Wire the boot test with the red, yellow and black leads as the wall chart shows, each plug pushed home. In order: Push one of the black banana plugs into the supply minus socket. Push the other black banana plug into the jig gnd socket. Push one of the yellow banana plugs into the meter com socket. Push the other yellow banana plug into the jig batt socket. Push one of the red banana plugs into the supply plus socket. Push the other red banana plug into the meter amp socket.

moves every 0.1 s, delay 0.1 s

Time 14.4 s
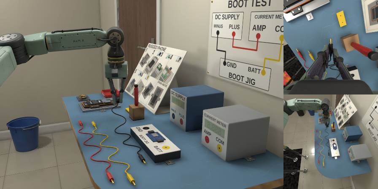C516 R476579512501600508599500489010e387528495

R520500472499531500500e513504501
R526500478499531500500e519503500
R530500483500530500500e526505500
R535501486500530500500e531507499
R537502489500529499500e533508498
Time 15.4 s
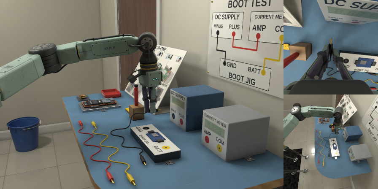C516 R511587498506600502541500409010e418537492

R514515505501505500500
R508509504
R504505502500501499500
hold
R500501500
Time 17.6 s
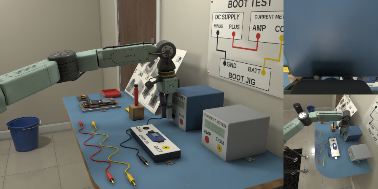C516 R524592503505600502536500407010e433541485

hold
R502501501
R499501500
R499500499
hold
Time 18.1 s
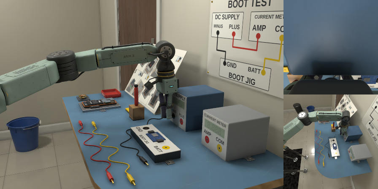C516 R524592503507600503536500407010e431541487

hold
R500500500500500500515
R501500500
hold
hold
hold
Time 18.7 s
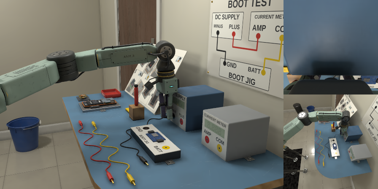C516 R524592503507600503536500407026e432541486

hold
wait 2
R498493499
R494484498
R487474495e488485504
R481470489500503500500e481482506
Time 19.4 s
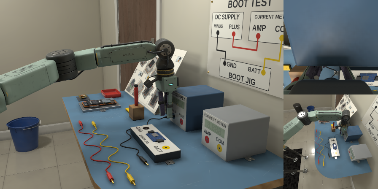C516 R521586502507600503536500407026e429538487

R478475473500513500500e475484508
R478485456499525499500
R480494446499532499500
R483499443499535499500
R485502443499536499500e492504504
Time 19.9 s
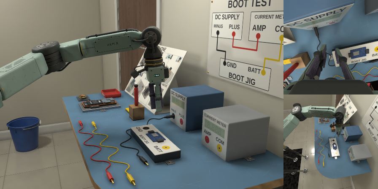C516 R511578483510600500499500400026e417535492

R485503444499536499500e497503502
R485502442499537499500e501505501
R485502443498535499500e505508500
R485503443498536500500e509510499
R486504445498536500500e512511498
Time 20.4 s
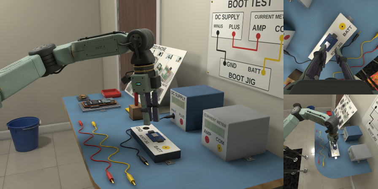C516 R502580450509599492432501426026e417538492

R489508457498531500500e512512498
R491512467498526500500e511513498
R495514481499519500500e508513499
R498514491499514500500e504511500
R499511497499509500500
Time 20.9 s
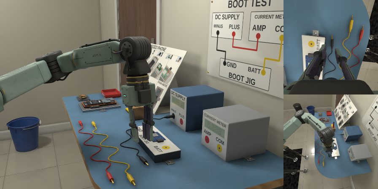C516 R498586435505599487407500462026e422544492

R500507499500504500500
R500503500500502500500
R500501500
hold
hold
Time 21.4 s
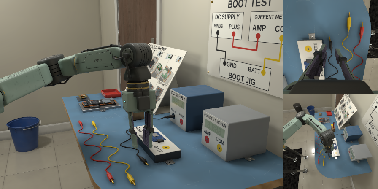C516 R498588434505599487406500466026e422545492

hold
R500505499500496500494
R500510499500493500500
R500515498500492500500
R500518498500492500500
R500517499500495500500
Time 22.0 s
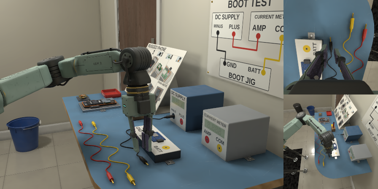C516 R498594434506599488410500456020e421548492

R500513500
R500509500
R500506500e498499501
hold
hold
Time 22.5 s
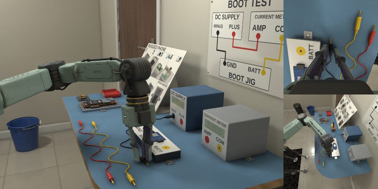C516 R498598434506599488411500455020e421549492

hold
R500501500500500500480
hold
hold
hold
R500501500
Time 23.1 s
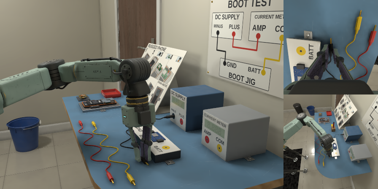C516 R498598434507599488411500455011e421549492

hold
hold
hold
hold
hold
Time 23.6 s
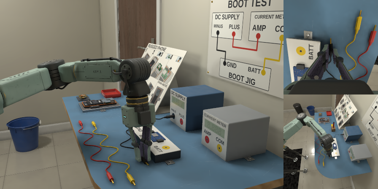C516 R498598434507599488411500455010e421549492

R500493502502500501500
R500484505504500503500
R500473508508501504500
R500467512513504506500
R499468516518508508500e519461483
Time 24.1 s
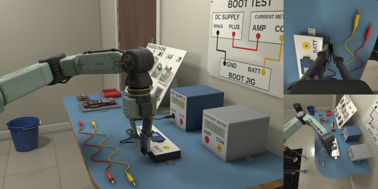C516 R498586438499600502409500458010e425540489

R499474519521511509500e518462481
R500481520523514508500e516467481
R500489520523515507500e513473483
R500492520523516506500
R499493519523516504500
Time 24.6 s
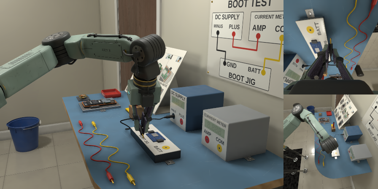C516 R498579448492591540402500481010e433524480

R500493519524516502500
R500493519524516501500
R500493519523515500500
R500493519523515499500e494480493
R501492519523516498500
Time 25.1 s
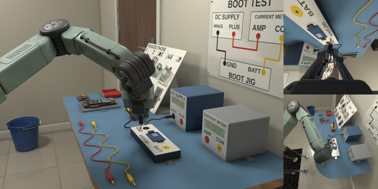C516 R498575458508566575401500510010e432514476

R501492518523516496500
R501495519523516494500e492498504
R502499519522514493500e495504506
R504507519520511493500e501505503
R505512518517508494500
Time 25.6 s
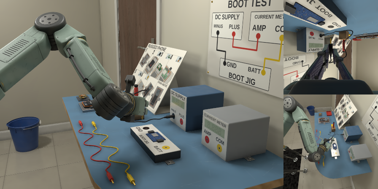C516 R499574468535529589407500536010e430512476

R505516514512505496500
R504516511507503497500
R502511507504501498500
R501506504
R501503502
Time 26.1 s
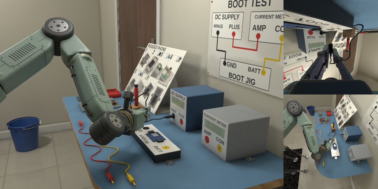C516 R501580474540514590409500541010e434516476

R501502501500500500500
hold
hold
hold
R499502500
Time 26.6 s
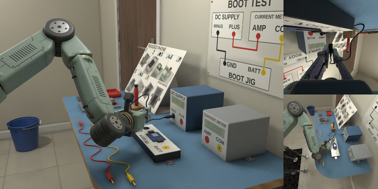C516 R501581474540514590409500541010e434517476

R499506500
R499508500
R500509500
R500508500
R500508500
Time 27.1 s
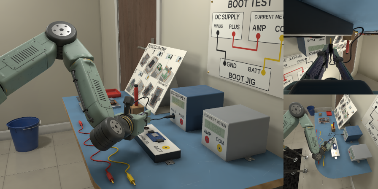C516 R501585474540514590409500541010e435520477

R500507499
R500508499
R500510500
R500511500
R500513500
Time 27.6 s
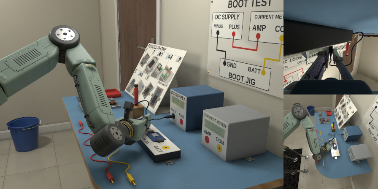C516 R501588474540513591409500541010e438523477

R500514500
R500513500
hold
hold
R500504500
R500499500
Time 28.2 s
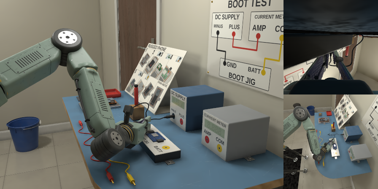C516 R501590474540512591409500541010e438525477

hold
R499499499
hold
hold
R499499499500500500515
hold
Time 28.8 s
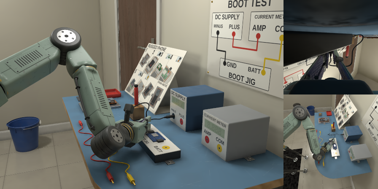C516 R501589474540514590409500541012e437524477

hold
R500501500
hold
hold
hold
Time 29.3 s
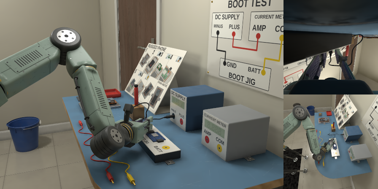C516 R501589474540514590409500541026e438524477

hold
R497496494
R494492487499500501500e503492494
R491484478495500502500e498485494
R488478473489499504500
R485475474482497507500
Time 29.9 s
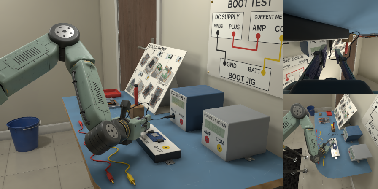C516 R496582464539526588408500540026e436519476

R484474479477495510500
R483479487475490510500
R483486495475486508500
R482491501474483507500
R481494505474481506500
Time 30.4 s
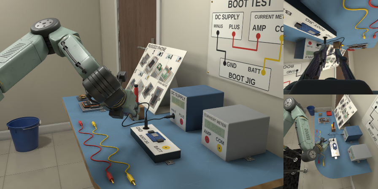C516 R487573459514569571402500519026e422517483

R481495506474480504500e475505513
R481495505474479502500e471497509
R481495506476477499500e471503511
R482497508477473497500e472513514
R483499511479467495500e472515513
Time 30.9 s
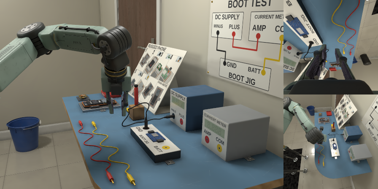C516 R477571462493592538402501480026e407521490

R484501514483461494500e471514511
R485503516487457493500e470509508
R486504517490455492500
R486504518492453491500
R486504518494453491500e462506503
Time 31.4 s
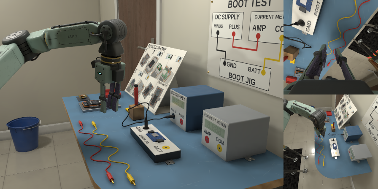C516 R469572471491599506446500416026e390526494

R487505519496453491500e461500499
R487505520499452491500e462497496
R488505520500451493500e469502497
R488505522501449495500
R488506523501450497500
